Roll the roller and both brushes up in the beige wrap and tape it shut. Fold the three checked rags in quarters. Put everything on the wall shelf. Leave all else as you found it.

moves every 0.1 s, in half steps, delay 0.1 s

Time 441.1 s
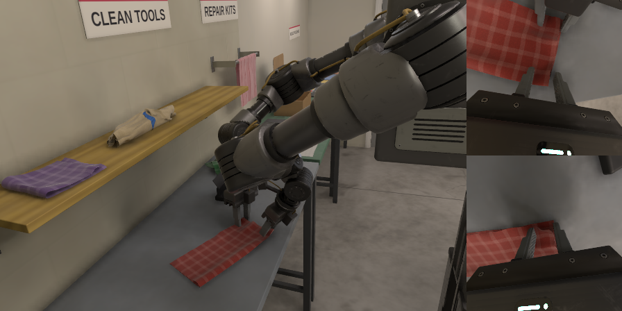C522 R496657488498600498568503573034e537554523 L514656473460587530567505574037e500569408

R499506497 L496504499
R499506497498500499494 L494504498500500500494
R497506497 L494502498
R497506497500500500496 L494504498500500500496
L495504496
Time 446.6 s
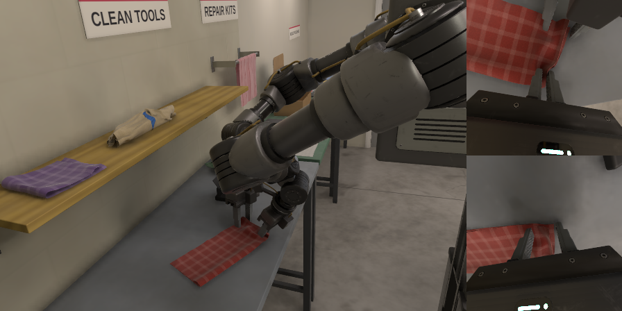C522 R496657488495600496568506573037e538555525 L510656470460586531567505574010e497568406

R489506490497500503493
R489504488
R492504493497500503496
R493506496497500503500
R495506496497500503496
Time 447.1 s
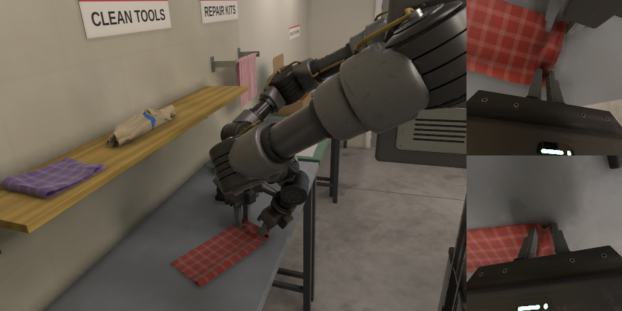C522 R495657486494600494568508573027e538555524 L510656470460586531567505574010e497568405

R494506494
R492506491497500501495
R490506491
R493504496499500502495
R492504493497500503500
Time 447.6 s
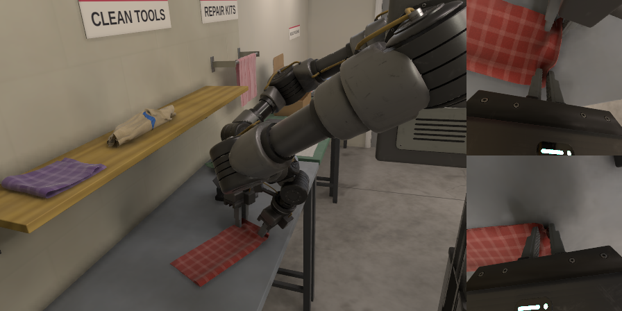C522 R494657486493600493568510572014e538556524 L510656470460586531567505574010e497568405

R495506496497500501493
R495506496499500502493
R496506494
R494506494
hold
